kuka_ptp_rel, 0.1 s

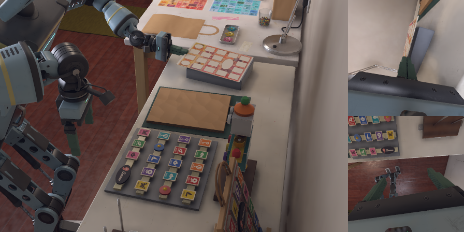R joints 19 120 25 116 122 -88 35, 391 -382 246, 0 0 -100, 0 -100 0, 110. L joints 82 77 -86 111 -65 -29 51, 582 361 62, 95 -30 -7, -6 2 -100, 0. Torso joints 388. Base. Camera 711 -1172 951, -9 78 -62, 99 11 -1

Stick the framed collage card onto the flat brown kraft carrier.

L: PTP_REL {A1 0.62, A2 -0.21, A3 -0.08, A4 1.88, A5 4.66, A6 -0.98, A7 -4.66}
L: GRIP(0.0)
